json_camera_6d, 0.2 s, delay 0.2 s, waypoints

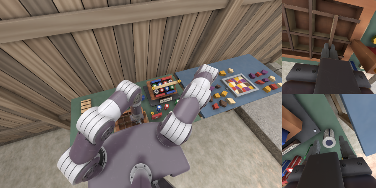R 424 22 965, 1 52 86, 100 6 -5, 57. L -30 228 860, 0 52 85, 95 -26 16, 5. Base. Camera 908, 0 -52 -85
{"right": {"position": [0.424, 0.022, 0.965], "rotation": [0.078, -0.853, 0.516, 0.997, 0.063, -0.048], "gripper": 0.057}, "left": {"position": [-0.030, 0.228, 0.860], "rotation": [-0.304, -0.813, 0.497, 0.953, -0.262, 0.156], "gripper": 0.005}, "base": [0.000, 0.000, 0.000]}

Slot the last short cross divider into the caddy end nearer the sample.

{"right": {"position": [0.424, 0.025, 0.970], "rotation": [0.082, -0.854, 0.513, 0.997, 0.065, -0.051], "gripper": 0.057}, "left": {"position": [-0.028, 0.228, 0.860], "rotation": [-0.301, -0.810, 0.502, 0.954, -0.254, 0.163], "gripper": 0.000}, "base": [0.000, 0.001, 0.000]}
